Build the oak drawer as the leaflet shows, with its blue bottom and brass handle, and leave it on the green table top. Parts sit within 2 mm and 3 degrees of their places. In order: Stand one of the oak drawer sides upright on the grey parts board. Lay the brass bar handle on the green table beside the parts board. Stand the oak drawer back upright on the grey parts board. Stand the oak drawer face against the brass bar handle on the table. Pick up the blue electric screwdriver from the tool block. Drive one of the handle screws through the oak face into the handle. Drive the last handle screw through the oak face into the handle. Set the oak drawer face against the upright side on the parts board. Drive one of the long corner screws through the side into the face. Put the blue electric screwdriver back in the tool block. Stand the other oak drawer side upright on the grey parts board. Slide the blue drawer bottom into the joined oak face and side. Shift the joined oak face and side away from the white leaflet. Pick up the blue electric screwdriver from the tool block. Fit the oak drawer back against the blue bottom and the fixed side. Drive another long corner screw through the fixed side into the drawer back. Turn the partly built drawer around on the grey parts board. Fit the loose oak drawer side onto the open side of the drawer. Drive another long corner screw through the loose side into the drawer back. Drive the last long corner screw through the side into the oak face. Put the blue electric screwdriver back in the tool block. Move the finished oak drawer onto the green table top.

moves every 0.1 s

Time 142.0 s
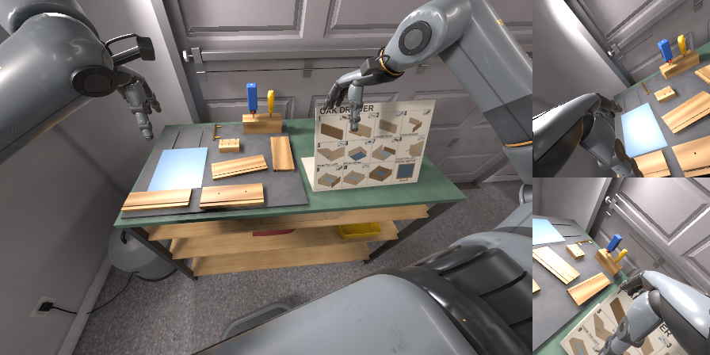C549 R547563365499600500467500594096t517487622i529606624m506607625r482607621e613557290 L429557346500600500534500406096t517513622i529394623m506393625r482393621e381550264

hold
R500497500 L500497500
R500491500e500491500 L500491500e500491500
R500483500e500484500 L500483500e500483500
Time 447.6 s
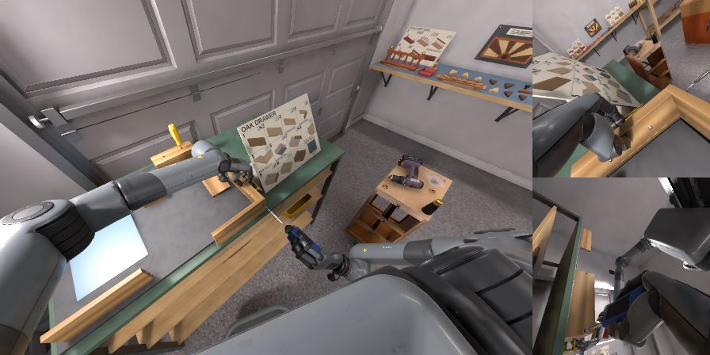C549 R524649313436492576441442444036t517520623i526571625m506575625r486568621e608587281 L472642370500600498421498438011t517467623i525438624m506439625r486440621e407572285

R496499504m499482494r498500500
R496499504m499482494r498500500
R496499504m499482494r498500501
R496499504m499482493r498500501
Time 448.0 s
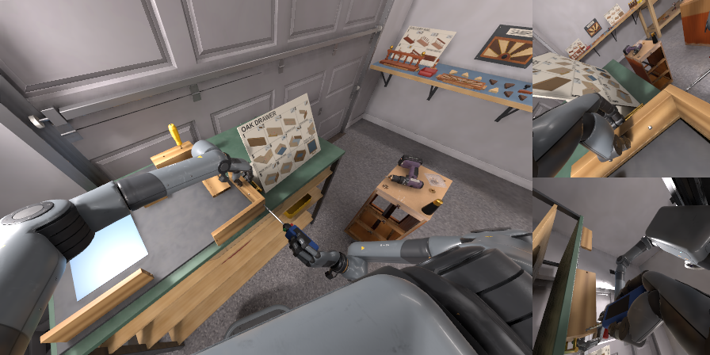C549 R523649315436492576441442444036t517520623i526571625m506575625r486568621e608587281 L472642370500600498421498438011t517467623i525438624m506439625r486440621e407572285

R496499504m499482493r498500500
R497500504m499482494r498500500
R497500504m499482494r498500500
R496499504m499482494r498500500
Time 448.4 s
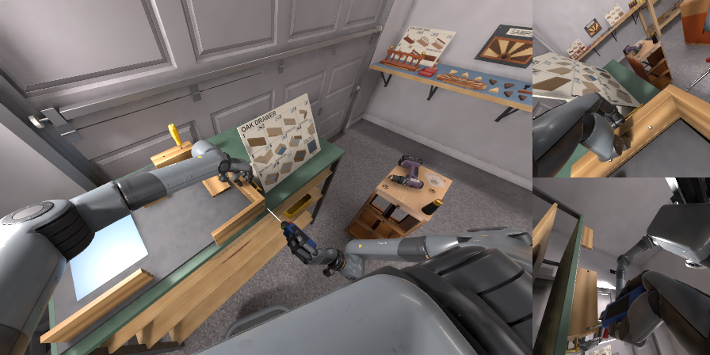C549 R521649316436492576441442444036t517520623i526571625m506575625r486568622e607588282 L472642370500600498421498438011t517467623i525438624m506439625r486440621e407572285

R496499504m499482493r498500500
R500499499m499482494r498500500 L500499499
Rm499482494r498500500
Rm499482494r498500500
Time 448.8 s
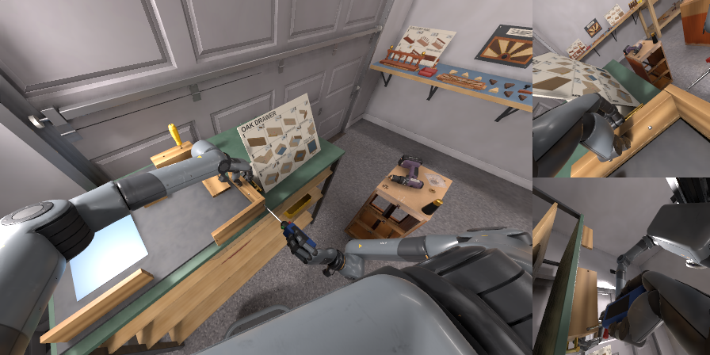C549 R521649316436492576441442444036t517520623i526571625m506575625r486568622e607588282 L472642370500600498421499438011t516466623i525438624m506439625r486440621e406572284

Rm499482493r498500500
Rm499482493r498500500
Rm499482494r498500500 Lt507459478r499506498
Rm499482494r498500500
Rm499482494r498500500
Rm499482494r498500500
Rm499482494r498500500
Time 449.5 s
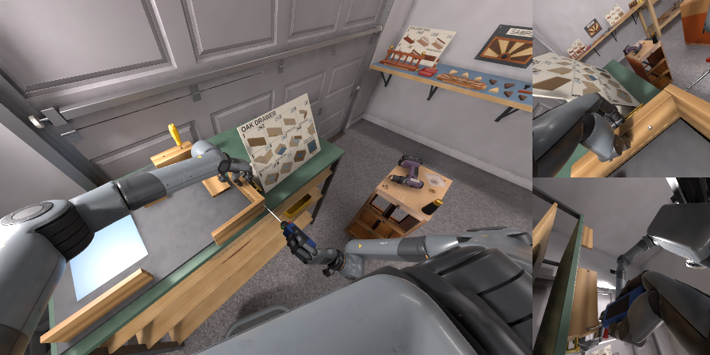C549 R521649317436492576441442444036t517520623i526571625m506575625r486568621e607588282 L472642370500600498421499438011t517466623i525438624m506439625r486440621e406572285

Rm499482493r498500500
Rm499482493r498500500
Rm499482494r498500500
R499499501m499482494r498500500
Rm499482494r498500500
R499499501m499482494r498500500
Rm499482494r498500500
R498499501m499482494r498500500
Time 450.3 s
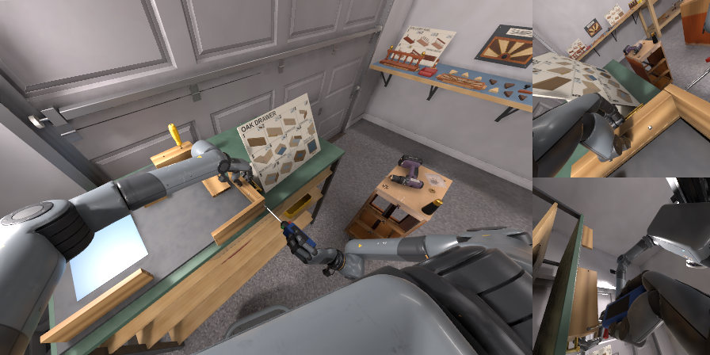C549 R521649317436492576441442444036t517520623i526571625m506575625r486568621e607588282 L472642370500600498421499438011t517466623i525438624m506439625r486440621e406572285

Rm499482494r498500500
Rm499482494r498500500
Rm499482494r498500500 L501499499
Rm499482494r498500500
R499499502m499482494r498500500
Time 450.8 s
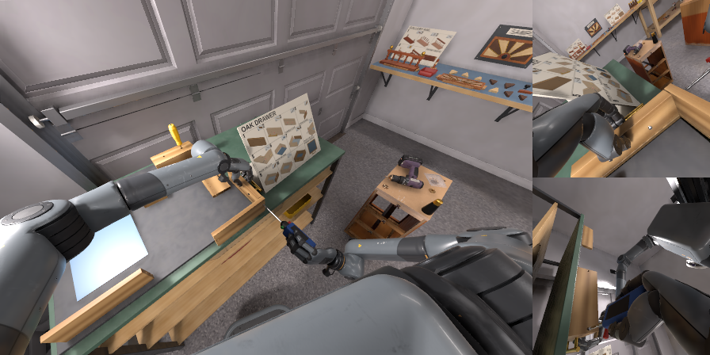C549 R521649317436492576441442444036t517520623i526571625m506575625r486568621e607588282 L472642370500600498421499438011t517467623i525438624m506439625r486440621e406572285

Rm499482494r498500500
Rm499482494r498500500
Rm499482494r498500500
R498499501t506544482m499482494r498500500
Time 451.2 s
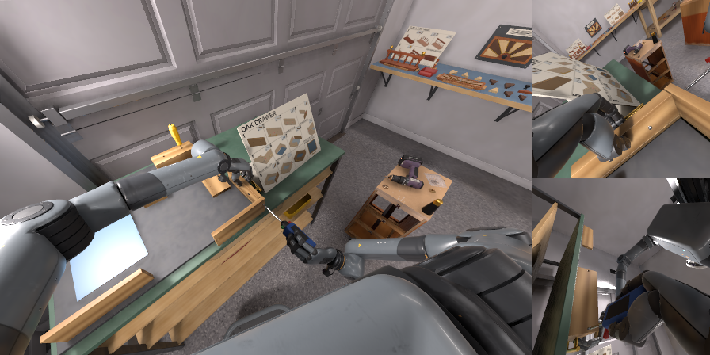C549 R521649317436492576441442444036t517520623i526571625m506575625r486568621e607588282 L472642370500600498421498438011t517467623i525438624m506439625r486440621e406572285

Rm499482494r498500500
Rm499482494r498500500 Lt508459478r500507497
Rm499482494r498500500
Rm499482494r498500500
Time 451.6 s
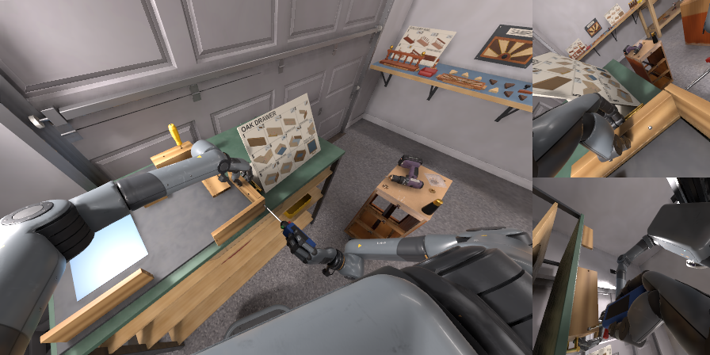C549 R521649317436492576441442444036t517520623i526571625m506575625r486568621e607588282 L472642370500600498421498438011t517467623i525438624m506439625r486440621e406572285

Rm499482494r498500500
Rm499482494r498500500
Rm499482494r498500500 Lr499506498
Rm499482494r498500500
Rm499482494r498500501
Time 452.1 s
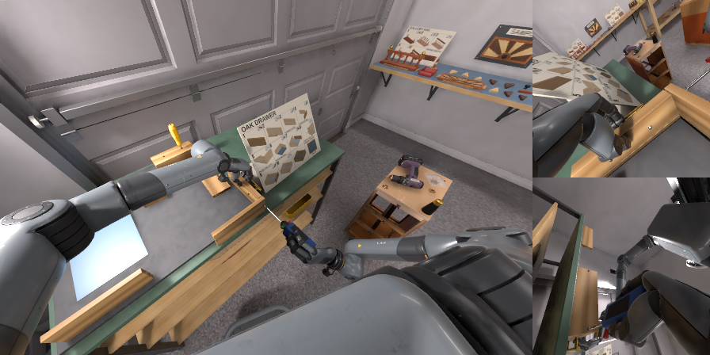C549 R521649317436492576441442444036t517520623i526571625m506575625r486568621e607588282 L472642370500600498421498438011t517467623i525438624m506439624r486440621e406572285

Rm499482494r498500501
Rm499482494r498500500
Rm499482494r498500500
Rm499482494r498500500
Rm499482494r498500500
Rm499482494r498500500
Rm499482494r498500500
Rm499482494r498500500
R498498502m499482494r498500500
Rm499482494r498500500
Rm499482494r498500500
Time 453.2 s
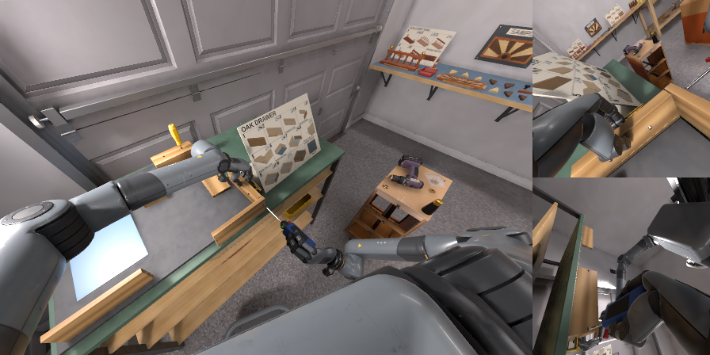C549 R521649317436492576441442444036t517520623i526571625m506575625r486568621e607588282 L472642370500600498421498438011t517467623i525438624m506439625r486440621e406572285

Rm499482494r498500500
Rm499482494r498500500
Rm499482494r498500500
Rm499482494r498500500
